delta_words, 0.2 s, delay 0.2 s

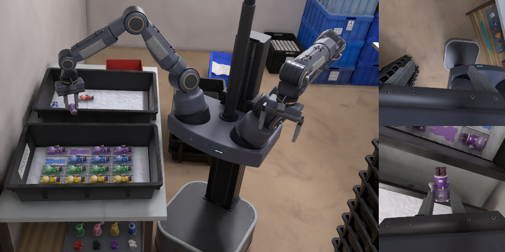R -411 1022 1486, 0 100 3, -88 1 -47, 30. L 378 809 1118, 0 100 0, -87 0 50, 110. Base. Camera 1184, 6 59 81, 100 -9 0

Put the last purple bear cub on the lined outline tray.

R right 23 down 12 near 99 tipaway 3 ccw 44 tipright 2 close 8 L right 0 tipaway 0 B500500500
